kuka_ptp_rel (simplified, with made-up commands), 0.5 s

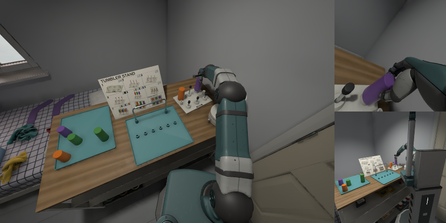R joints -5 58 59 16 0, 845 89 145, 18 2 -98, 98 9 18, 43, tips 15 15 124, 24 73 125, 6 73 125. Torso joints 621. Base. Camera 14 188 765, 60 12 -79, 20 -98 0

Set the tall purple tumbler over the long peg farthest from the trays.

PTP_REL {A1 -0.01, A2 2.34, A3 0.25, A4 -2.59, A5 0.01}
GRIP(28.1)
